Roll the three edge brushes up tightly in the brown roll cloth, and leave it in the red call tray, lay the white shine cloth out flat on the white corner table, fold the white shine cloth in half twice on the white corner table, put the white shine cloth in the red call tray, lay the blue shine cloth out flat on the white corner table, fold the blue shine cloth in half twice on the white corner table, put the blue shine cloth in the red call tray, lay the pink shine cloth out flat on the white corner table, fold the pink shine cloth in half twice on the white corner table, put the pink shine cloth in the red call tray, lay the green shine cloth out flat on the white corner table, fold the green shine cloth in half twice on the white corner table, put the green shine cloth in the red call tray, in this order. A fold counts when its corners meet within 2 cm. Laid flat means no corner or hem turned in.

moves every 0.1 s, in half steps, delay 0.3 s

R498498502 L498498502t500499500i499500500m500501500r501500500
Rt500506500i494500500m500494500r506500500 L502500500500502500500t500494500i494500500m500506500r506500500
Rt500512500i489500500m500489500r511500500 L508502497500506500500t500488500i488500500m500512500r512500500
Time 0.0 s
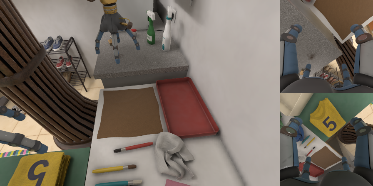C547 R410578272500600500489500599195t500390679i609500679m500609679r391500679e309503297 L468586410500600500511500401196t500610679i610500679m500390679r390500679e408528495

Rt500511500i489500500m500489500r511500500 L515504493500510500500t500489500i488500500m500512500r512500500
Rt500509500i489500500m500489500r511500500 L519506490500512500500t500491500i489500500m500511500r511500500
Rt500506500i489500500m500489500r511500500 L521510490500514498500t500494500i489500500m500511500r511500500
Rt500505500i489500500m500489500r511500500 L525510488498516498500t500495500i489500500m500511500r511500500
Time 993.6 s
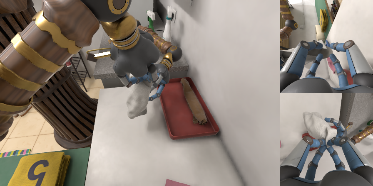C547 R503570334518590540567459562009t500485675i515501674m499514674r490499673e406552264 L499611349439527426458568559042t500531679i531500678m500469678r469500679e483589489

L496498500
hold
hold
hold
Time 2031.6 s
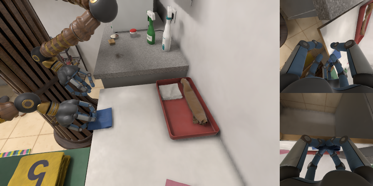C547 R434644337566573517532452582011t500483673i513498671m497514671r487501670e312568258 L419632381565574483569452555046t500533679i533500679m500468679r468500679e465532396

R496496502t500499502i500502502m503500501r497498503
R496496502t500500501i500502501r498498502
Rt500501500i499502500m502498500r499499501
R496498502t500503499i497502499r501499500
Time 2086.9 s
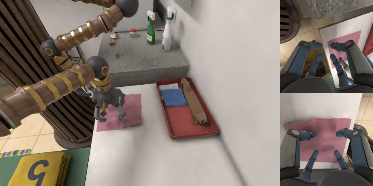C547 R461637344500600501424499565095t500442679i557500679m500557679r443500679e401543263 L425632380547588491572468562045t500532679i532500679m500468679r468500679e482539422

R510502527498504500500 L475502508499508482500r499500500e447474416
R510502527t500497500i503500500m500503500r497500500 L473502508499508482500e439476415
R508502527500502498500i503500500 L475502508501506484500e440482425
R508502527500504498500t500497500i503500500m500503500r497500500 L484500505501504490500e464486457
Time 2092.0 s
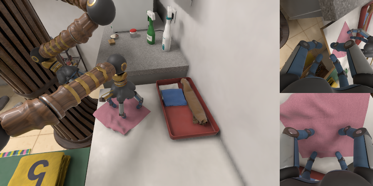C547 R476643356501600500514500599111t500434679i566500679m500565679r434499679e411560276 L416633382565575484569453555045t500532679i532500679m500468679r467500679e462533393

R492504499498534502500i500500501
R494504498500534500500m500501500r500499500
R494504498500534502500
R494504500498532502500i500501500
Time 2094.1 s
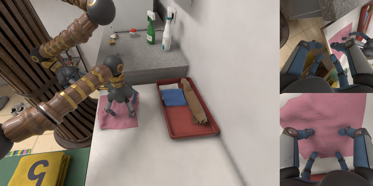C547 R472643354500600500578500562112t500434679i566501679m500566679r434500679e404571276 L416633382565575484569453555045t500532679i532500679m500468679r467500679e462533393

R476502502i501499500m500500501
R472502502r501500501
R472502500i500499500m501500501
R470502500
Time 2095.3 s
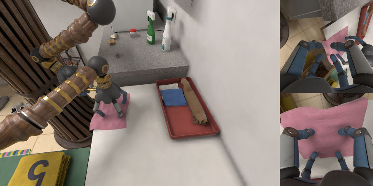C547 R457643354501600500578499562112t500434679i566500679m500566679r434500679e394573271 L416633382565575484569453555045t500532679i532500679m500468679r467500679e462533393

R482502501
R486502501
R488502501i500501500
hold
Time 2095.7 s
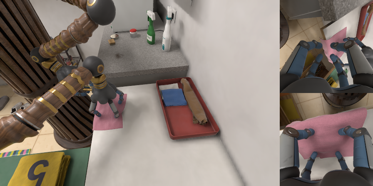C547 R452643353501600500578500562111t500434679i566500679m500565678r434500679e391573269 L416633382565575484569453555045t500532679i532500679m500468679r467500679e462533393

hold
Rr500498500
Rm499501501
Ri500500501
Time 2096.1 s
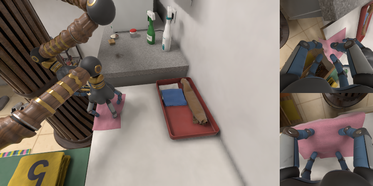C547 R451643353501600500578500562111t500434679i566500679m500565679r434500679e390574269 L416633382565575484569453555045t500532679i532500679m500468679r467500679e462533393

hold
hold
R498502502498500502500i500499500m500501500
Rr500500501
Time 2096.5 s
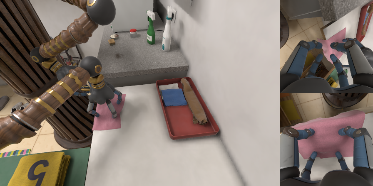C547 R451643353501600500578500562111t500434679i566500679m500565679r435499679e390574269 L416633382565575484569453555045t500532679i532500679m500468679r467500679e462533393

Rr500501500
hold
hold
hold
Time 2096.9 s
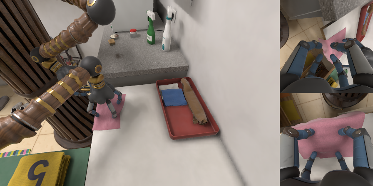C547 R451643353500600500578500562112t500434679i565500679m500565679r435499679e391574269 L416633382565575484569453555045t500532679i532500679m500468679r467500679e462533393

hold
Rr499501500
Ri501500499
hold
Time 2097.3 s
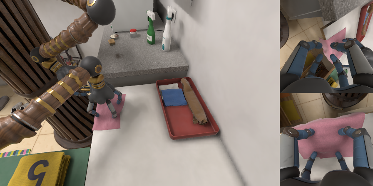C547 R451643353500600500578500562112t500434679i565500679m500566679r435499679e391574269 L416633382565575484569453555045t500532679i532500679m500468679r467500679e462533393

Ri501500500
hold
hold
Ri499500500
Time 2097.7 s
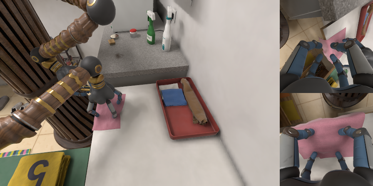C547 R451643353500600500578500562112t500434679i566500678m500566679r434500679e391574269 L416633382565575484569453555045t500532679i532500679m500468679r467500679e462533393

Rm501501501r500500501
R500502502
R504502502
R506504502
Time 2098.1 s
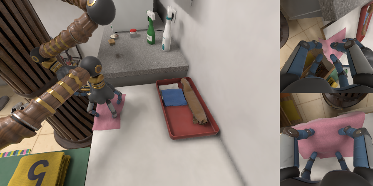C547 R451643353500600500578500562112t500434679i566500679m500566679r434500679e390574269 L416633382565575484569453555045t500532679i532500679m500468679r467500679e462533393

R508504503m500502500r499501500
R508504503500498502500m499503500
R510504503
R512504503
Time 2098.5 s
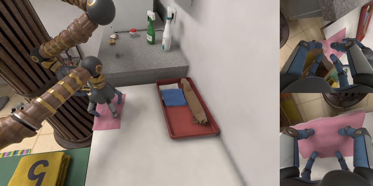C547 R452643353500600500578500562110t500434679i566500679m501564679r435500679e391573270 L416633382565575484569453555045t500532679i532500679m500468679r467500679e462533393

R512504503m499503500r498501500
R514502503
R514502503500498502500m498503501
R514502503
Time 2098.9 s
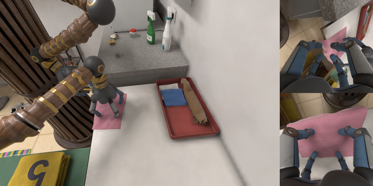C547 R454643354500600500578500563111t500434679i566500679m501565679r435500679e393573270 L416633382565575484569453555045t500532679i532500679m500468679r467500679e462533393

R514504505
R514504505r498501501
R514504503500498502500
R516504503
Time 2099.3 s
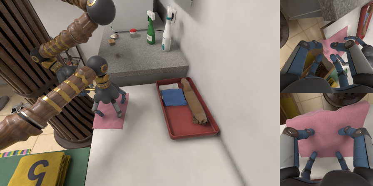C547 R458643354500600500577500564112t500434679i566500679m500566679r434500679e395573272 L416633382565575484569453555045t500532679i532500679m500468679r467500679e462533393

R516504503
R514504503
R512504503498498502500
R512504503
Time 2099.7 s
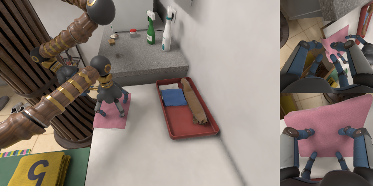C547 R461643354500600500577500564112t500434679i566500679m500566679r434500679e398573273 L416633382565575484569453555045t500532679i532500679m500468679r467500679e462533393

R512504503r499501500
R512504503
R510504503500498502500r500501500
R508504503
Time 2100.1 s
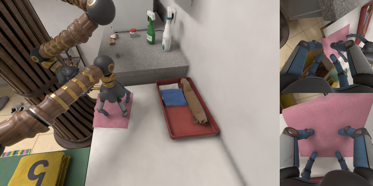C547 R464643355500600500576500565112t500434679i566500679m500566679r433500679e400572274 L416633382565575484569453555045t500532679i532500679m500468679r467500679e462533393

R508504503
R506504502
R504504502e508494501
hold
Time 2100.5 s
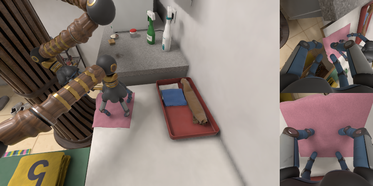C547 R466643355500600500576500566112t500434679i566500679m500566679r434500679e401572275 L416633382565575484569453555045t500532679i532500679m500468679r467500679e462533393

hold
hold
R502504502m500502500
R504504502
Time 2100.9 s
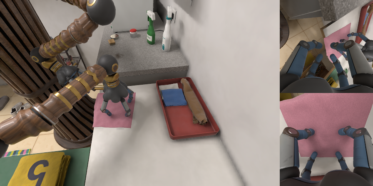C547 R467643355500600500575500566112t500434679i566500679m500566679r434500679e402571275 L416633382565575484569453555045t500532679i532500679m500468679r467500679e462533393

R506504504
R506504504500498502500r499500501
R508504503
R510504503
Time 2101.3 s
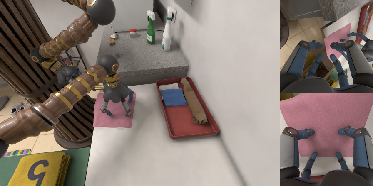C547 R468643355500600500576500566112t500434679i566500679m500566679r434500679e402571275 L416633382565575484569453555045t500532679i532500679m500468679r467500679e462533393

R510504503500498502500m499501501
R510504503
R510504503500498502500
R512504503r498501500
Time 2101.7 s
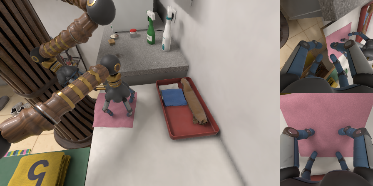C547 R470643355500600500575500566112t500434679i566500679m500566679r435499679e404570276 L416633382565575484569453555045t500532679i532500679m500468679r467500679e462533393

R512504503500498502500
R512504503
R512504501500498502500m499503501
R512504501r498502500
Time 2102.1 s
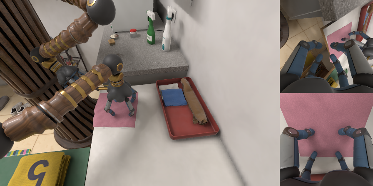C547 R473643355500600500574500567111t500434679i566500679m500565679r435499679e406570277 L416633382565575484569453555045t500532679i532500679m500468679r467500679e462533393

R510504503500498502500
R508504503498496502500
R508504501498496502500
R508506501500496502500
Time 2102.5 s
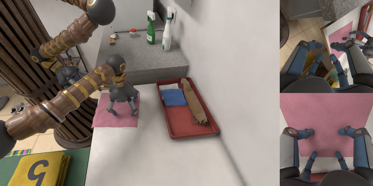C547 R476643356500600500573500568111t500434679i566500679m500565679r434500679e407570278 L416633382565575484569453555045t500532679i532500679m500468679r467500679e462533393

R508506501500496500500
R508504499498494502500m499504501r499500501
R510504499498494502500
R510504501498494502500
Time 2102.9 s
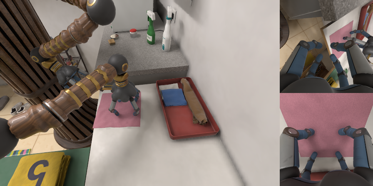C547 R478643356500600501571500570111t500434679i566500679m500565679r434501678e408569278 L416633382565575484569453555045t500532679i532500679m500468679r467500679e462533393

R508506501498492502500
R506506500500492502500m499503500
R506506500500494502500
R506506502498494502500r499500501
